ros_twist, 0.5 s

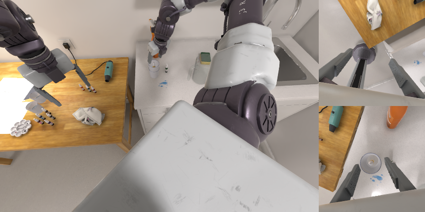R 519 -495 131, 34 -6 -94, -17 -99 0, 66. L 511 -56 261, 0 0 -100, 0 -100 0, 104. Camera 100 -54 626, 33 -38 -86, -75 -66 0

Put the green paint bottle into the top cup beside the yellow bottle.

right_twist: {linear: {x: -0.062, y: -0.112, z: -0.045}, angular: {x: -0.01, y: 0.01, z: 0.00}}
right_gripper: {position: 0.030}
left_twist: {linear: {x: 0.000, y: -0.001, z: 0.000}, angular: {x: 0.00, y: 0.00, z: 0.00}}
left_gripper: {position: 0.104}
